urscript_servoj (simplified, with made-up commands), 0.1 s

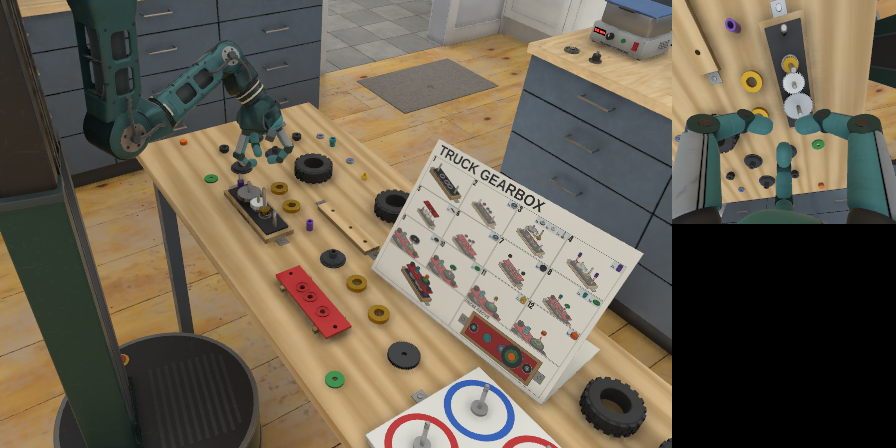R joints -31 -14 122 -34 -87 -123, 323 74 123, 0 1 -100, -85 52 0, 29, tips 0 -23 136, 20 11 136, -20 11 136. Torso joints 811. Base. Camera 35 -993 836, 32 71 -63, 93 -37 5
servoj([-0.5373, -0.2374, 2.1245, -0.5991, -1.5215, -2.1403])
rq_move(205)
set_thumb([0.000, -0.023, 0.136])
set_index([0.020, 0.011, 0.136])
set_middle([-0.020, 0.011, 0.136])
set_torso([0.811])
set_base([0.000, 0.000, 0.0000])

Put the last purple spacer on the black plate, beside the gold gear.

servoj([-0.3317, -0.1738, 2.1035, -0.5859, -1.5357, -2.2076])
rq_move(204)
set_index([0.020, 0.012, 0.136])
set_base([0.000, 0.000, -0.0001])
